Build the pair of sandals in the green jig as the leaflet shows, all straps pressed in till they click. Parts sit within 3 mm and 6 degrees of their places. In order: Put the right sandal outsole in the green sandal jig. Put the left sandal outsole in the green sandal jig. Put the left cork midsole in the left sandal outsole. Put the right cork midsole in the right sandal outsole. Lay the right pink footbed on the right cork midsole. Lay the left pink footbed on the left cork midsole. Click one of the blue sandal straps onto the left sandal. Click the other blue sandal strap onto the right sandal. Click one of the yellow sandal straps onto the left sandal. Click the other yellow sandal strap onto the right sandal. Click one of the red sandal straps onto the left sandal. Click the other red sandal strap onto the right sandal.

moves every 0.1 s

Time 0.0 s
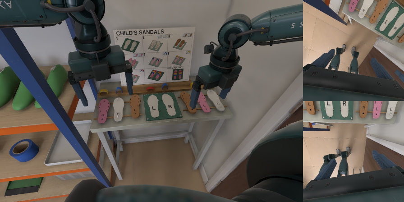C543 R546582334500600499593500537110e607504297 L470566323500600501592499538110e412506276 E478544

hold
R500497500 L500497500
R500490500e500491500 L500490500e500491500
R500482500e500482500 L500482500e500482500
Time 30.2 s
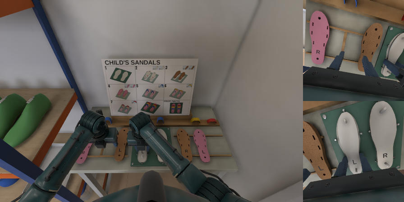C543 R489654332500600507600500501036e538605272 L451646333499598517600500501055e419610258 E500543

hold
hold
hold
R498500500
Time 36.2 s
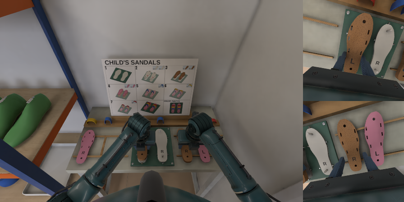C543 R539647332500598517600500501055e574611258 L489649332499599517600501501043e444611265 E500543

L500510500
L500508500
L500505500
hold
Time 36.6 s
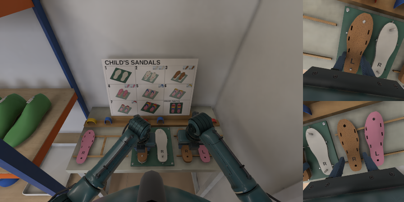C543 R539647332500598517600500501055e574611258 L489652332499599517600501500043e444611265 E500543

hold
L500501500500500500513
hold
hold
hold
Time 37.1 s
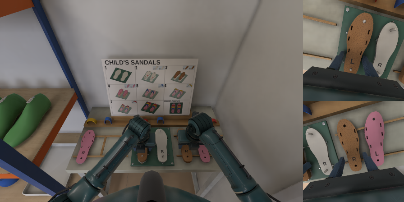C543 R539647332500598517600500501055e574611258 L489653332499599517600501500056e444611265 E500543

R500504500 L500495500499500500500
R499511501 L500486499498500500500
R499515500500501501497 L494482499497500500500
R499514500 L484485499496500500500
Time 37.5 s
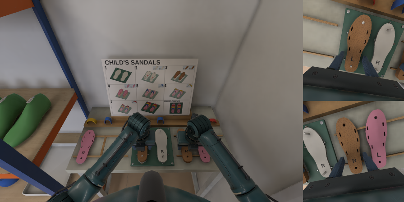C543 R539650332500598517600500501055e574612257 L488649332499599515600501500056e444611266 E500543

R500510500500500500500 L469491500496500500500
R499505500 L456497500496500500500
R500502500500500500493 L448501499496500500500
L445501499496500500500
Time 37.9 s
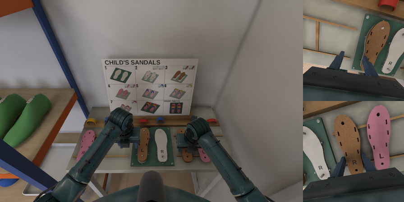C543 R538653332499598517600501500045e573612257 L471646332499600509600501500056e434611265 E500543

R500500500500500500493 L447500500496500500500
L451501500496500500500
L462501500
L474500500
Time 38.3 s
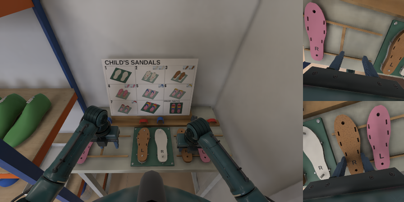C543 R538653332499598517600501500043e573612257 L451646332500600504600500500056e422609262 E500543

R500500500500500500493 L487500500
R500500500500500500504 L495500500
L498500500499499501500
hold
